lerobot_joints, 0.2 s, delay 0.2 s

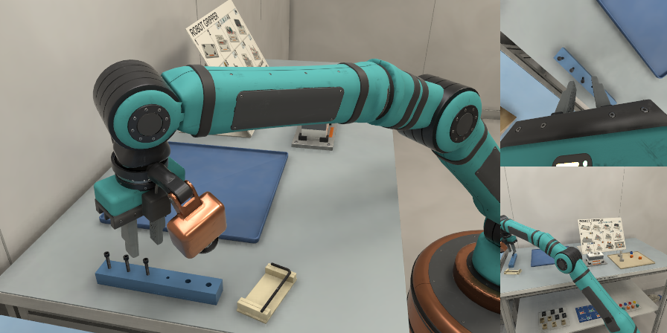R joints -56 41 40 -10 97 -105, 630 787 83, 16 -7 -98, -34 -94 1, 30. Camera 254 1189 495, 39 -78 -48, -90 -44 -2
{"j1.pos": -56.4, "j2.pos": 40.9, "j3.pos": 40.0, "j4.pos": -10.0, "j5.pos": 96.6, "j6.pos": -105.4, "grip.pos": 27}

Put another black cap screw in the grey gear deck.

{"j1.pos": -56.5, "j2.pos": 41.0, "j3.pos": 40.8, "j4.pos": -9.9, "j5.pos": 95.2, "j6.pos": -106.5, "grip.pos": 27}
